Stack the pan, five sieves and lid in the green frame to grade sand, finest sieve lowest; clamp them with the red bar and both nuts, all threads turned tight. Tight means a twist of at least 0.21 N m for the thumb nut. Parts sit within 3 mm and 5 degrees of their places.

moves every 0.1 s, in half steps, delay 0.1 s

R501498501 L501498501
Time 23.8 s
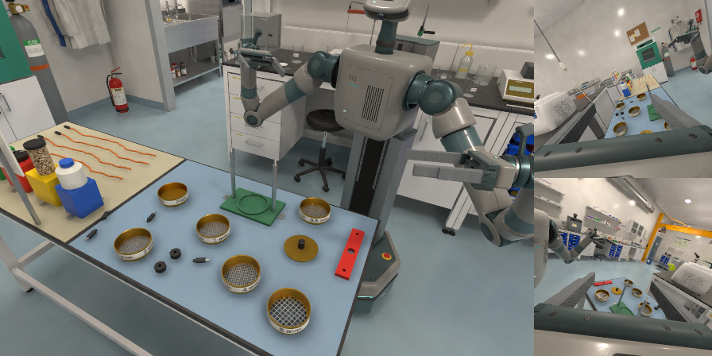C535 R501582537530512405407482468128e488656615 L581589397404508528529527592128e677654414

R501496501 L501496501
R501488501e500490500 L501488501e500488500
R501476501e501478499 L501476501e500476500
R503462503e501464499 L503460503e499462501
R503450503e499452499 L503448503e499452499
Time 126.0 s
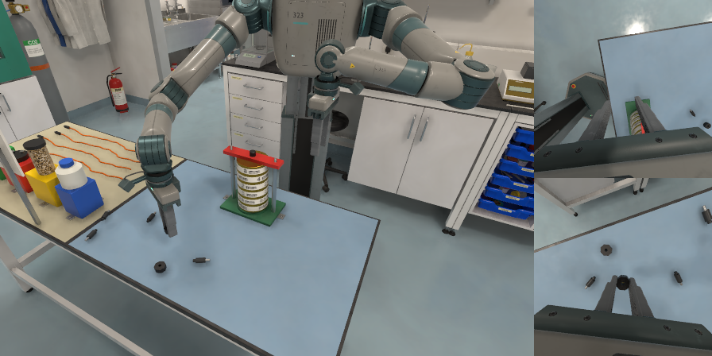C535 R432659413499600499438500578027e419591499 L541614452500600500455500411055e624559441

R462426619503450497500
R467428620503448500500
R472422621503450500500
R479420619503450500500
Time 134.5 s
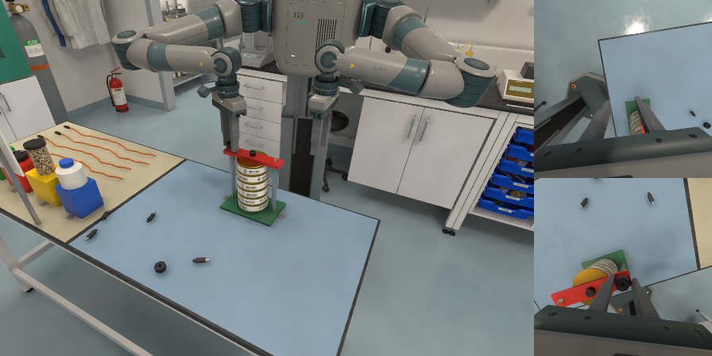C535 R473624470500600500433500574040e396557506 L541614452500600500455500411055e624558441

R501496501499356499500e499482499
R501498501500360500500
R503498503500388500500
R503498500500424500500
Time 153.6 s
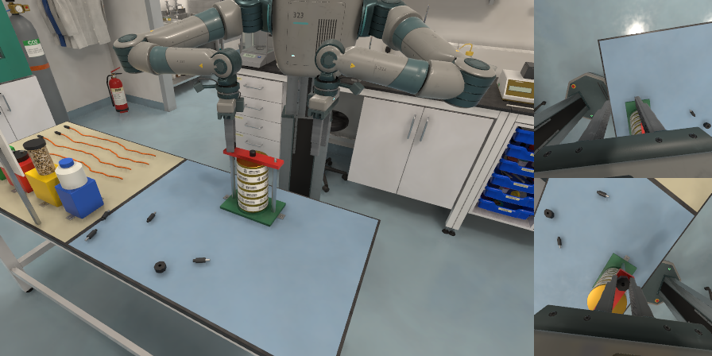C535 R473624470500600500516500599027e397560507 L541614452500600500455500411055e624558441

R500498503501646501500
R500498503500646500500
R500498503500646500500
R500498503500646500500
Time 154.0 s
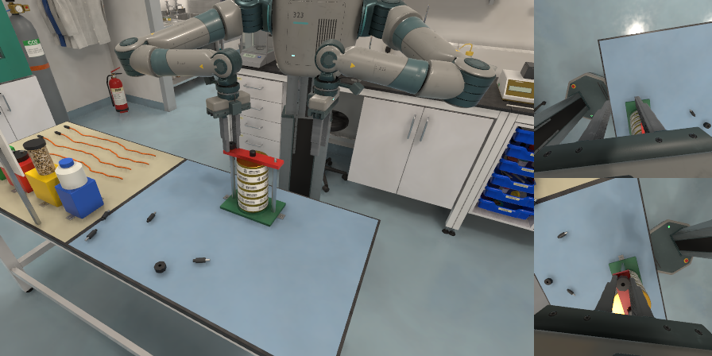C535 R473624470500600500584500554027e397563507 L541614452500600500455500411055e624558441

R500498503500646500500
R501498504501646499500e504514502
R501498504501638499500
R501498504500598500500
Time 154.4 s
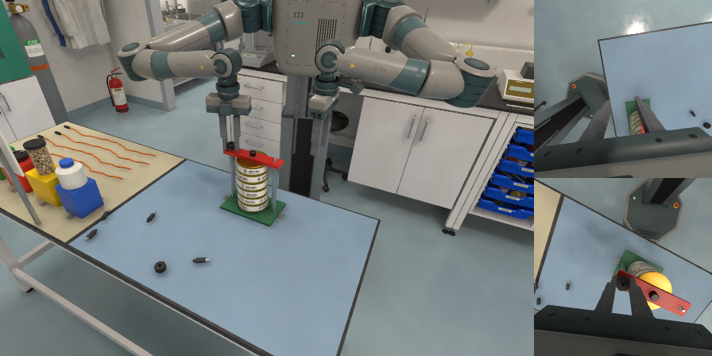C535 R473624470500600500597500474027e398566508 L541614452500600500455500411055e624558441

R501498504500554500500
hold
hold
hold
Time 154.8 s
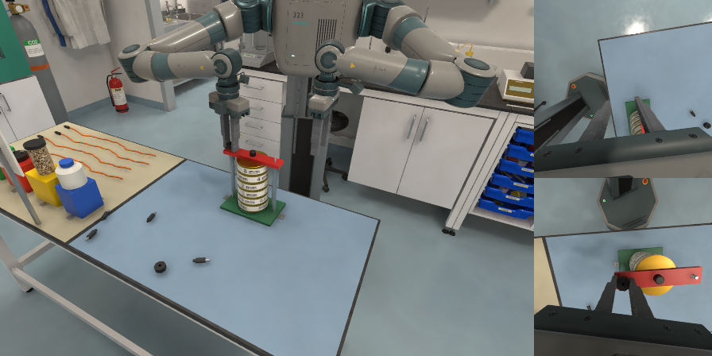C535 R473625470500600500576500436027e398567508 L541614452500600500455500411055e624558441

hold
R501498504500452500513
R501498504500406500500
R501498501500368500500
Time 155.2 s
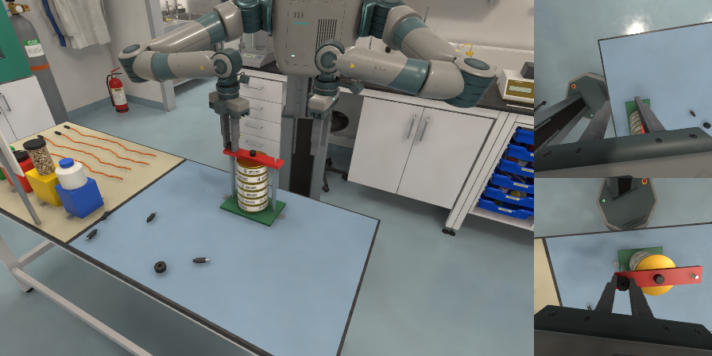C535 R473625470500600500579500439036e398567508 L541614452500600500455500411055e624558441

R501498501500358500500
R503498500500356500500
R503498503500354500500
R501498501500354500500
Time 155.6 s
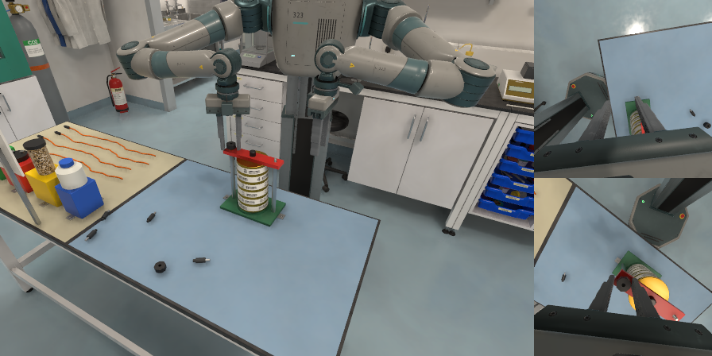C535 R473625470500600500599500511040e397565508 L541614452500600500455500411055e624558441

R501498501500354500500e499478493
R503498503500354500500
R503498503500354500500
R501498501500354500500
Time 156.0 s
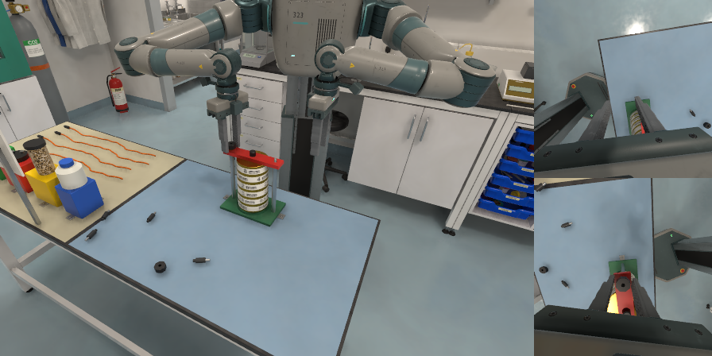C535 R473625470500600500558500581040e397561507 L541614452500600500455500411055e624558441

R501498501500354500500
R503496500499354501500
R503498503499354501500e499478493
R503498503500354500500
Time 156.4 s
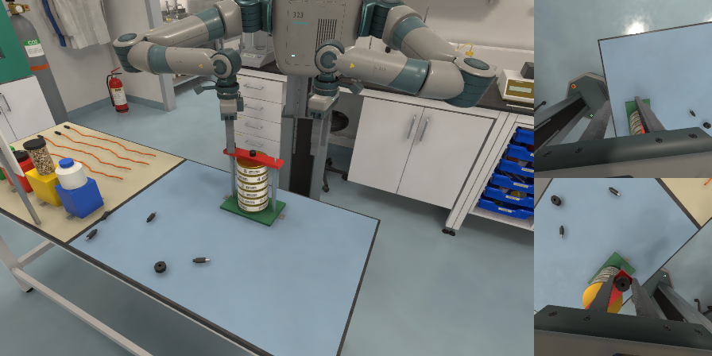C535 R473625470500600500478500598040e396559506 L541614452500600500455500411055e624558441

R501498501500356500500
R501498501500356500500
R501498501500360500500
R501498501500382500500
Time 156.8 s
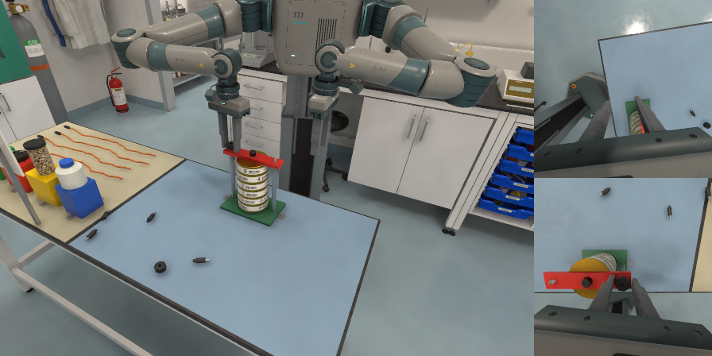C535 R473625470500600500413500549040e396555505 L541614452500600500455500411055e624558441

R501498501500414500500
R501498501499450499500
hold
R503498503
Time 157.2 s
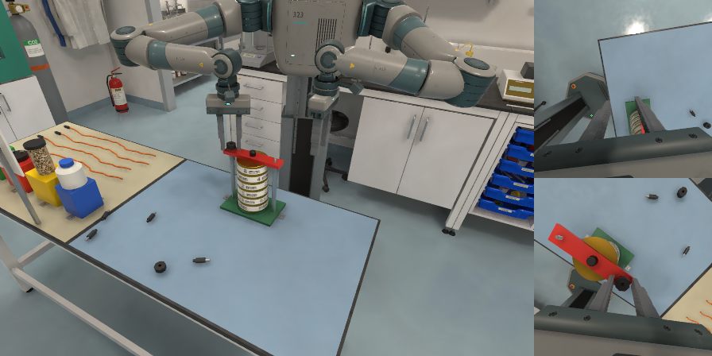C535 R473625470500600500400500495040e396554505 L541614452500600500455500411055e624558441

R503498503500498500460
hold
hold
hold
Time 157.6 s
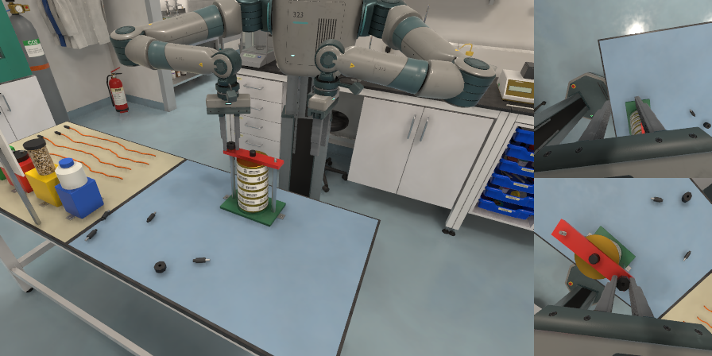C535 R473625470500600500400500491027e396554506 L541614452500600500455500411055e624558441

R501498501501508501500
R501498501501544501500
R501498501500586500500
R501498501501622501500e501512499
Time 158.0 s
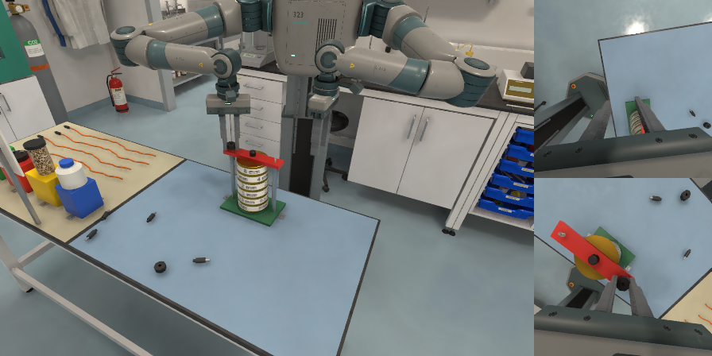C535 R473625470500600500400500498027e396554506 L541614452500600500455500411055e624558441

R501498501501638501500
R500498503501644501500
R499498501501644501500
R499498501501646501500
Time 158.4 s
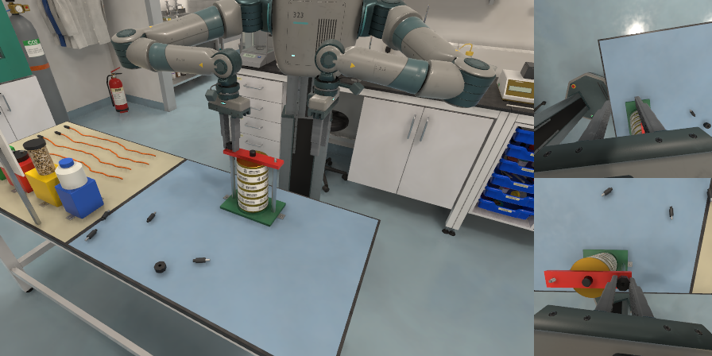C535 R473625470500600499424501565027e396557506 L541614452500600500455500411055e624558441

R500498503501646501500e501510499
R500498503500646500500
R500498503501646499500
R500498503501646499500
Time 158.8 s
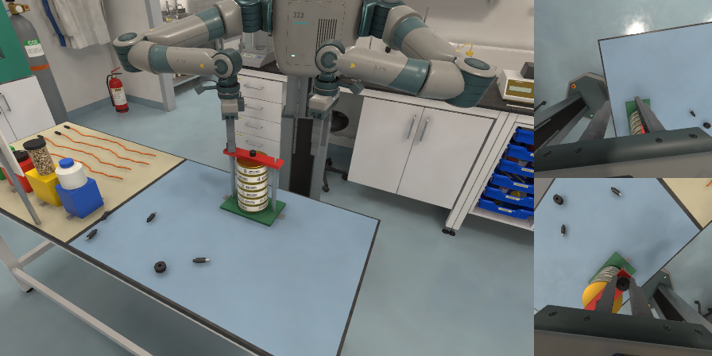C535 R473625470500600499497501600027e397559506 L541614452500600500455500411055e624558441

R500498503501646499500
R500498503501646499500
R500498503501646499500
R500498503501646499500
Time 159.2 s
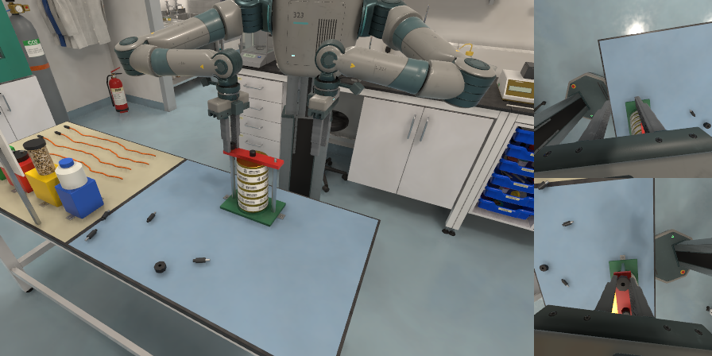C535 R473625470500600500572501569027e397562507 L541614452500600500455500411055e624558441

R501498504501646499500
R501498504500646500500e503516503
R501498504500646500500
R501498504500646500500
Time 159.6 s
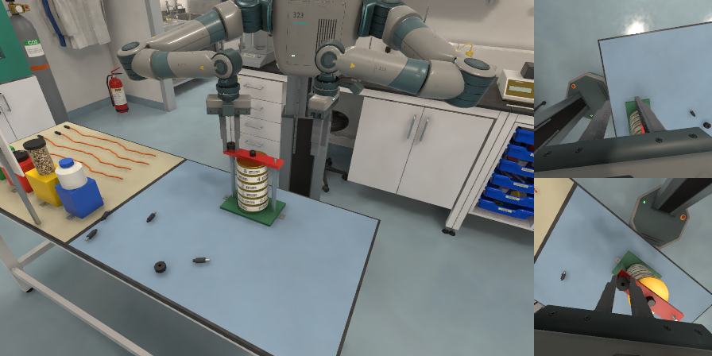C535 R473625469500600500600500492027e398566507 L541614452500600500455500411055e624558441

R501498504500638500500
R501498504500600500500
R501498504500556500500
hold
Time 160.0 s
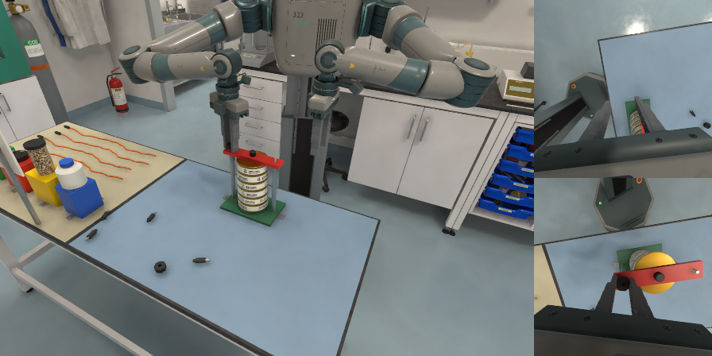C535 R473625470500600500567500426027e398569508 L541614452500600500455500411055e624558441

hold
hold
hold
R501498504500504500517
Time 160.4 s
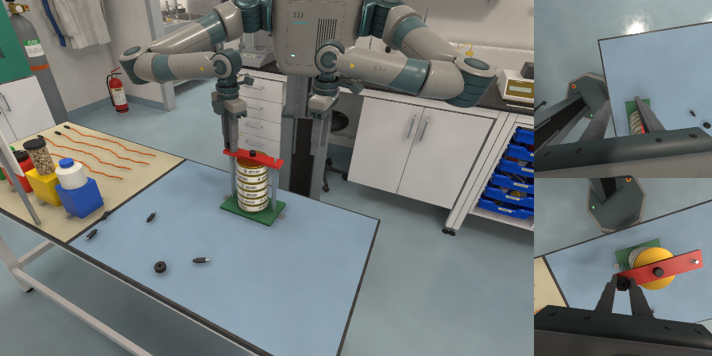C535 R473625470500600500561500421027e398569508 L541614452500600500455500411055e624558441

hold
hold
hold
R503486500
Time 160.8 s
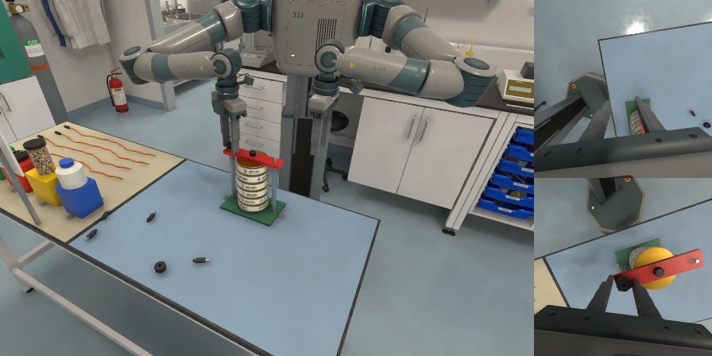C535 R473625470500600500560500420044e398569509 L541614452500600500455500411055e624558441

R503462500
R497436500500498500500
R489420497500494500500e489448488
R466426490499488501500e476428503
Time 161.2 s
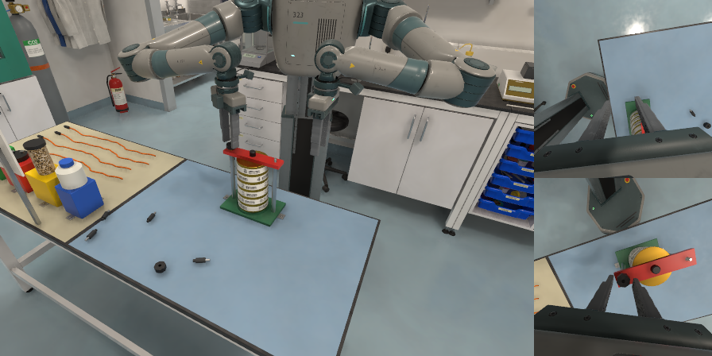C535 R472619470500600500560500420044e398567508 L541614452500600500455500411055e624558441

R440446479499482501500e466430525
R413478471499474501504e460452551
R394510464500466500500e460478566
R385544464500462500500e466498569
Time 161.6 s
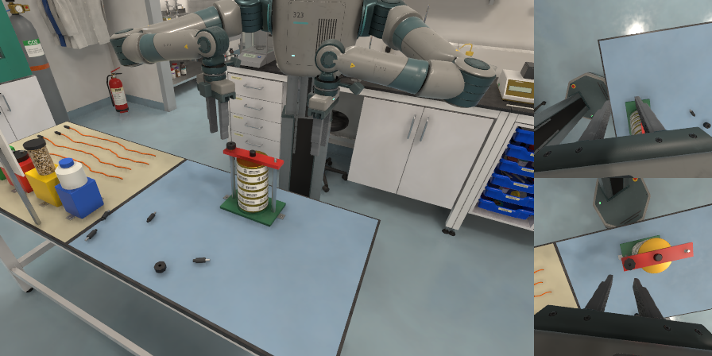C535 R462611466500600499568500427048e393556511 L541614452500600500455500411055e624558441

R390570466503460497500e473510563
R397588470504458499500e481516550
R404598472503458500500
R409598472499460501500
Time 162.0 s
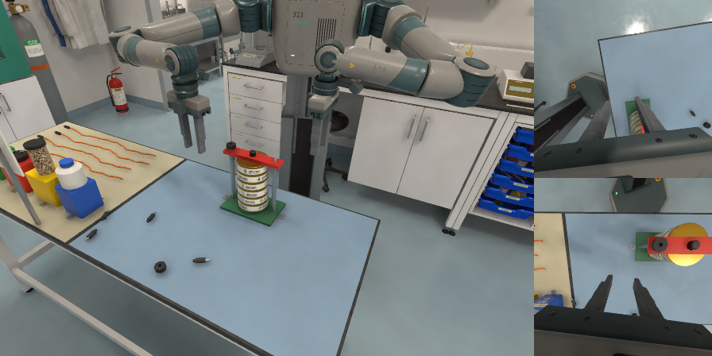C535 R444622460501600502583500445048e388556522 L540614452500600500455500411055e624558441

R411594471497464503500
R419580474494472503500
R434558479496482501500
R457536485497490503500
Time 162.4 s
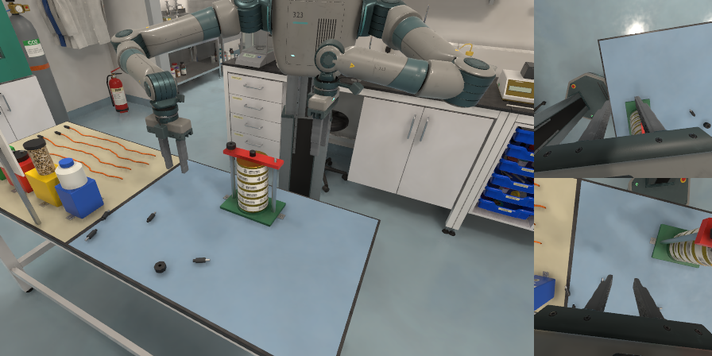C535 R429638455501600501593500462048e387560527 L541614452500600500455500411055e624558441

R479516492
hold
R500500500499500501500
hold
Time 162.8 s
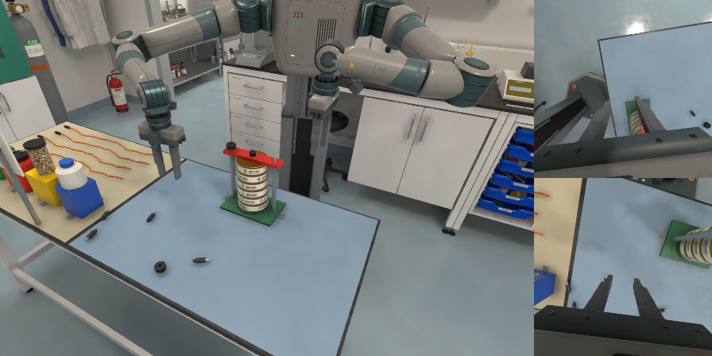C535 R425641453500600501594500465048e386561528 L541614452500600500455500411055e624558441

hold
B500500501
B500500510
B500501526
B499501543
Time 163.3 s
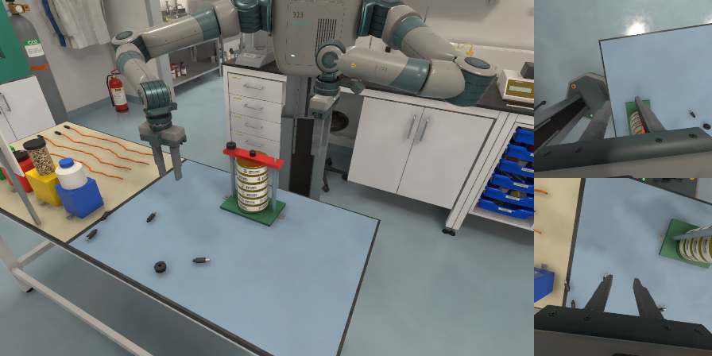C535 R427641451500600500594500467048e387561527 L542614452501600500456500410055e625558442

B499502556
B499502564
B499502566
B499502561
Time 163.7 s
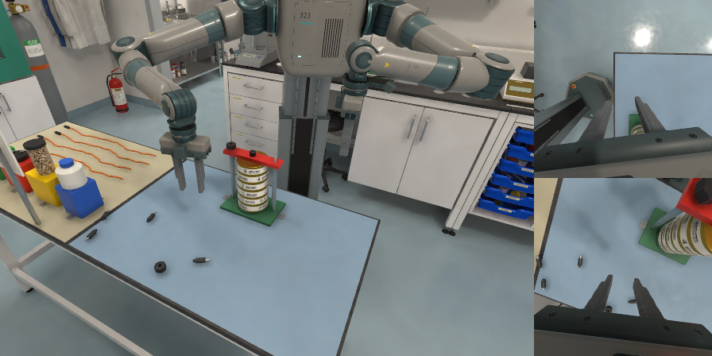C535 R450641433500600500599500483048e396561503 L564614453500600500472500404055e644558455

B499502550
B500501535
B500500517
hold
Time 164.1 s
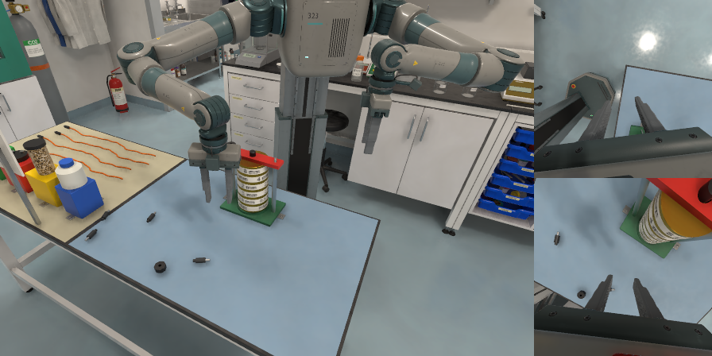C535 R469641422500600500600500496048e408561482 L579614457500600500485500401055e661558471

hold
hold
hold
hold
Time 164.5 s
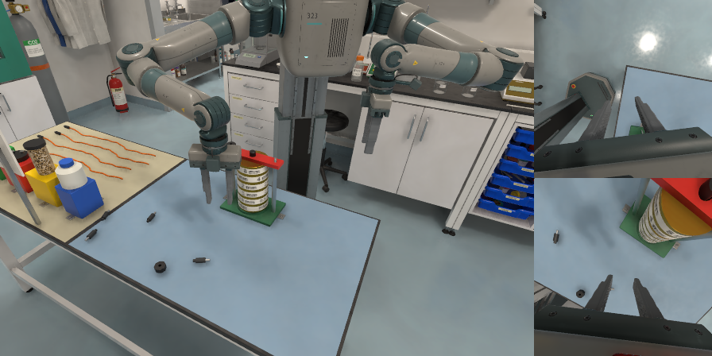C535 R468641422500600500600500496048e409561481 L579614457500600500485500401055e662558472

R484500488500494500500
R463504474500488500500
R449504462500476500500
R451504464499466501500
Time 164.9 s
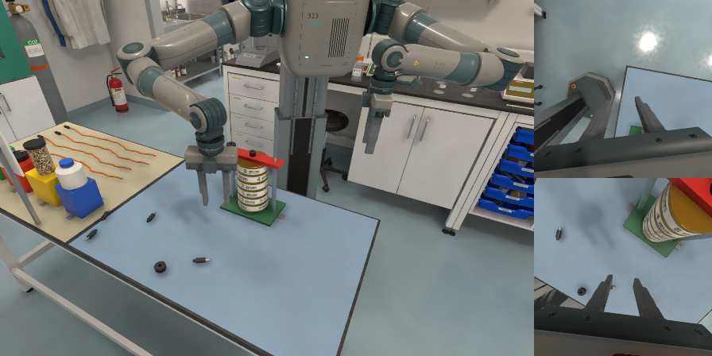C535 R465642419500600501600500500048e409561481 L579614457500600500485500401055e662558472

R457502468497458500500
R462502470499454501500
R455504466500452500500
R444506457500450500500
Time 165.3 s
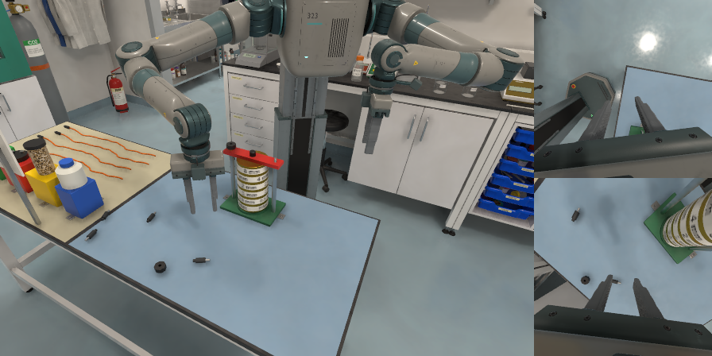C535 R458643413500600500597500523048e408560481 L579614457500600500485500401055e662558472

R426512446500450500500
R416516438497450500500
R416522438497450500500
R424528444497450500500
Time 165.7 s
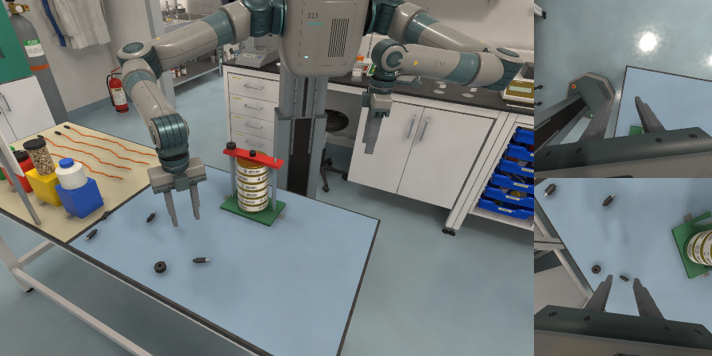C535 R446645404501600501587499550048e410560480 L579614457500600500485500401055e662558472

R433534450499450501500
R440540455499450501500
R445554461497452503500e537520466
R453566467497456503500
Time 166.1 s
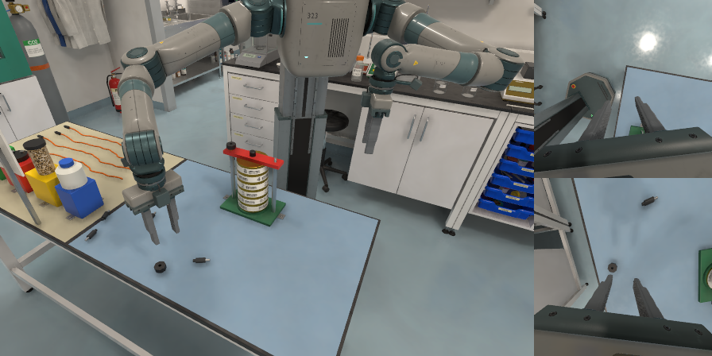C535 R434651395501600501569499573048e414563476 L579614457500600500485500401055e662558472

R467566479497468503500
R482558489499480501500
R494536497499490501500
R499518501
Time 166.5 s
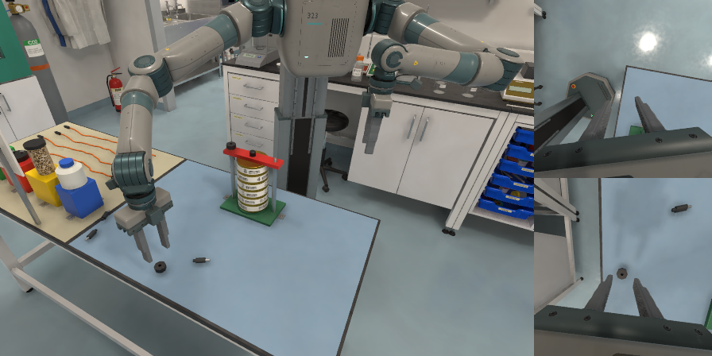C535 R429662391501600500555499584048e419567472 L579614457500600500485500401055e662558472

hold
hold
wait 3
R504496502
hold
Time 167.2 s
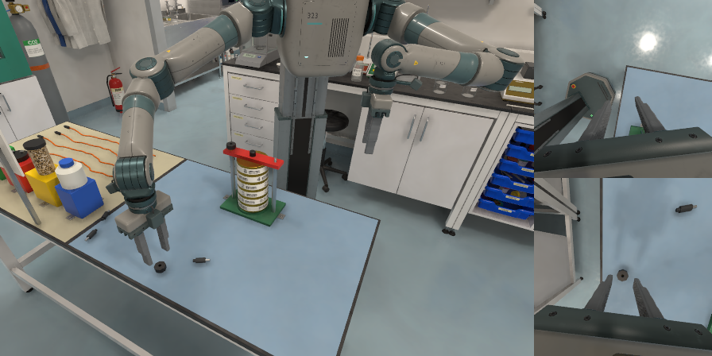C535 R429664391500600500554500584048e420568472 L579614457500600500485500401055e662558472

R504496502
hold
hold
R503502503500506500500
R503508503500514500500
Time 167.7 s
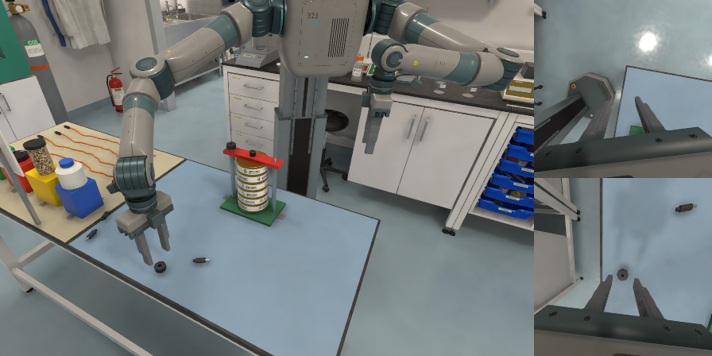C535 R429664391500600500554500584048e420568471 L579614457500600500485500401055e662558472

R501514501500522500500
R501518501499528501500
R501522501499532501500
R500524503499532501500
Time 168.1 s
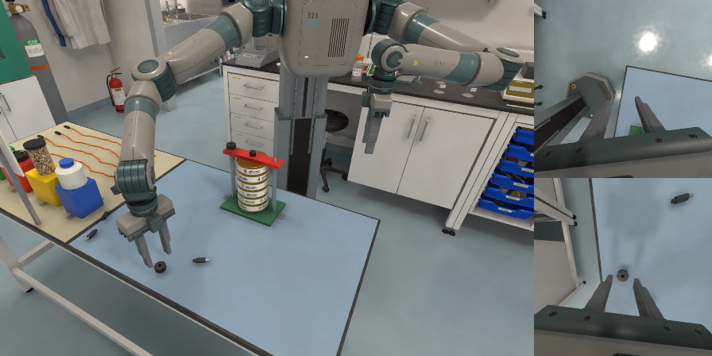C535 R429667390500600500564500577048e421570471 L579614457500600500485500401055e662558472

R500532503500528500500
R500540503500522500500
R503544503500514500500
R503540503
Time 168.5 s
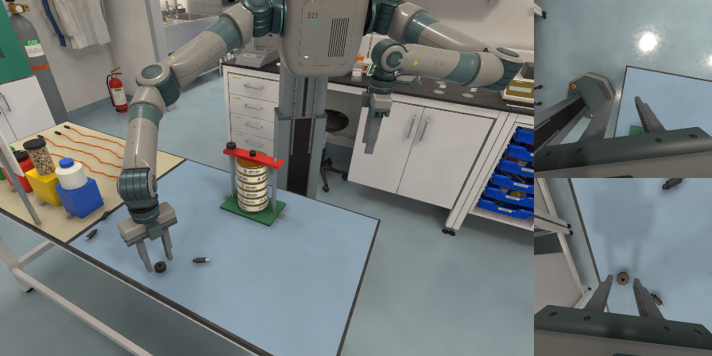C535 R429673390500600500575500566048e424573470 L579614457500600500485500401055e662558472

R501526501
hold
hold
hold
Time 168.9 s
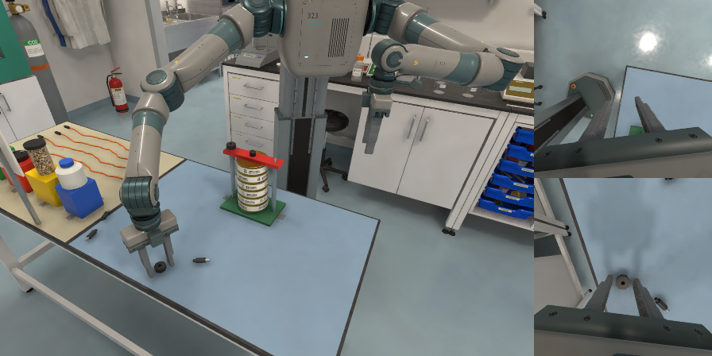C535 R429677390500600500576500564048e426576469 L579614457500600500485500401055e662558472

R503498503500500500460
R503498503500500500460
R503498503500500500473
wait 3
R503472503500496500500
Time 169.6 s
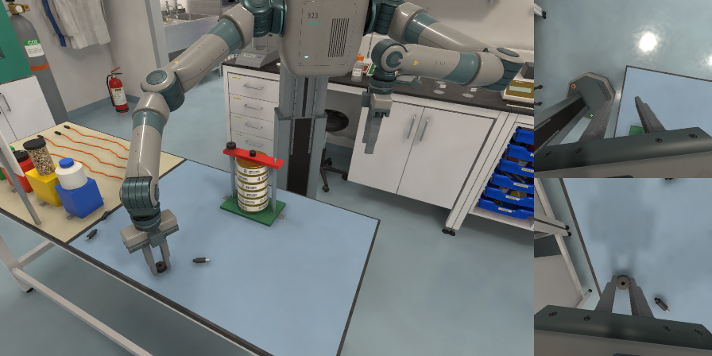C535 R429678390500600500576500564027e427576469 L579614457500600500485500401055e662558472

R505444506500490500500
R514408515500476500500e455450517
R527384527500460500500e445438523
R542374540500444500500e441434530
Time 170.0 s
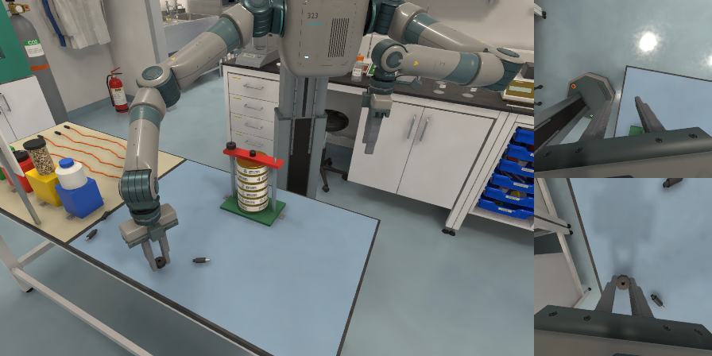C535 R430671391500600500573500568027e423572471 L579614457500600500485501401055e662558472

R553370549500434500500e446438530
R563374556501428499500e455444528
R568378559503426500500e464448525
R571382562503422500500
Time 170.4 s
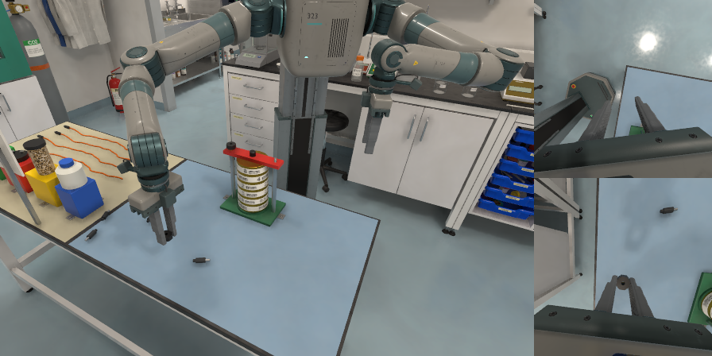C535 R437650397499600499546502589027e412561477 L579614457500600500485500401055e662558472

R575386564503418500500
R578390567501412499500
R582392569501406499500
R586396570501400499500
